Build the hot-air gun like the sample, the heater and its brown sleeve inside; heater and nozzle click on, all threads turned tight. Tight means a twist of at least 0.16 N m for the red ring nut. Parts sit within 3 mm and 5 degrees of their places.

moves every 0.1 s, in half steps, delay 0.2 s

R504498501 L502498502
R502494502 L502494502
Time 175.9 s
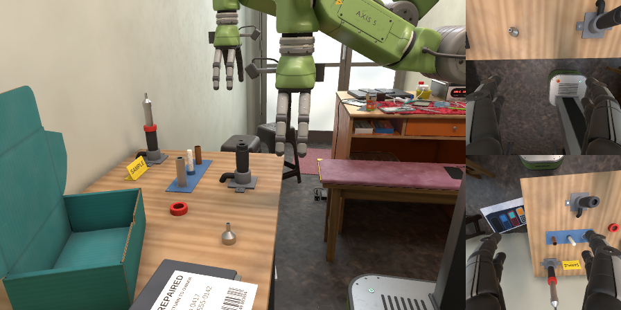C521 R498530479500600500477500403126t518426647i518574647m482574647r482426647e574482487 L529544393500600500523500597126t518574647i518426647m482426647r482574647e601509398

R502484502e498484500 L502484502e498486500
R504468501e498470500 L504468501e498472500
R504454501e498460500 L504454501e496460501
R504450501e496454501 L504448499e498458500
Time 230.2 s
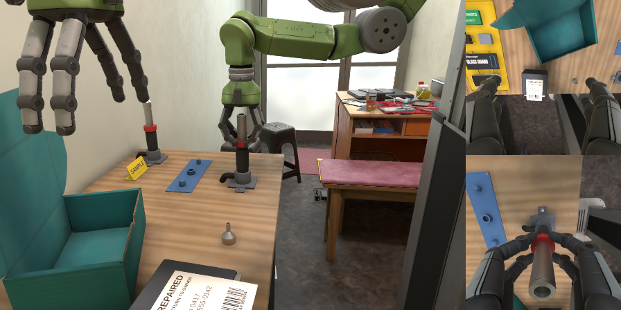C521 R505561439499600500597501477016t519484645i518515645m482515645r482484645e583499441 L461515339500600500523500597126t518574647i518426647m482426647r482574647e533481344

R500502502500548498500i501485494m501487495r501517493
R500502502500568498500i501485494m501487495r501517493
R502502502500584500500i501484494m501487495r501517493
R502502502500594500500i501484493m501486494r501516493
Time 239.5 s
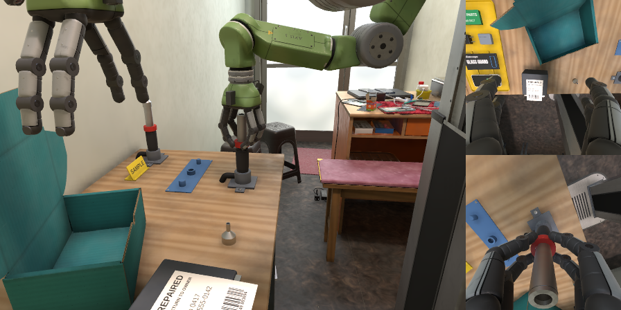C521 R505562439500600500568500426015t519485645i518516645m482516645r482483645e582507441 L461515339500600500523500597126t518574647i518426647m482426647r482574647e533480343

R502498500500610500500
R500498502500610500500
R500498502500610500500
R502498502500610500500
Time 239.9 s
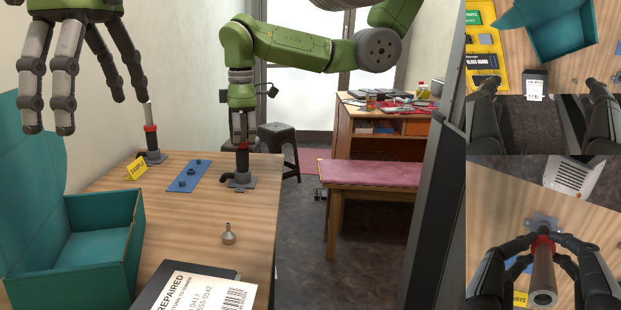C521 R505562439500600500482500402015t519485645i518516645m482516645r482483645e582510441 L461515339500600500523500597126t518574647i518426647m482426647r482574647e533480343

R502498502500610500500
R502498502500610500500
R502498502500610500500
R502498502500610500500
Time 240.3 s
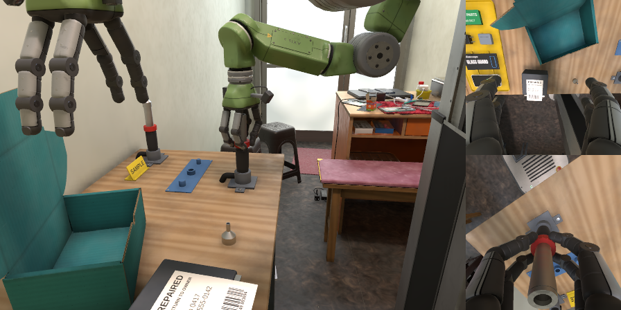C521 R505562439500600500421501438015t519485645i518516645m482516645r482483645e581512441 L461516339500600500523500597126t518574647i518426647m482426647r482574647e533480343

R502498502500608500500
R502498502500610500500
R502498502500600500500
R502498502500576500500
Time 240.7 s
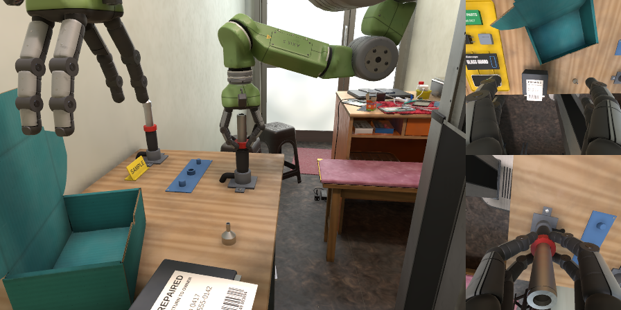C521 R505562439501600500401501516015t519484645i518516645m482516645r482483645e581514441 L461515339500600500523500597126t518574647i518426647m482426647r482574647e533480343

R502498500500552500500
R502498500500542500500
R502498502500542500500
R502498502500540500500
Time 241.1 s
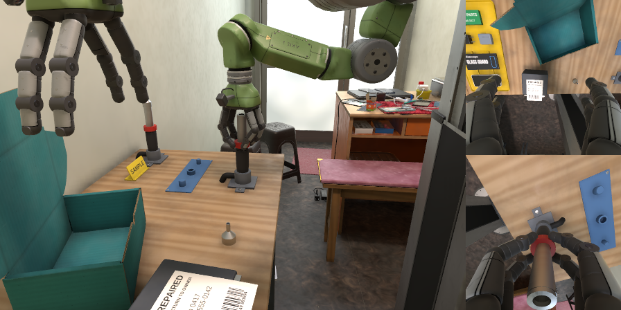C521 R505562439501600500419501558015t519484645i518516645m482516645r482483645e580515441 L461515339500600500523500597126t518574647i518426647m482426647r482574647e533480343

R502498500500524502500
hold
R502498500500502500500
hold
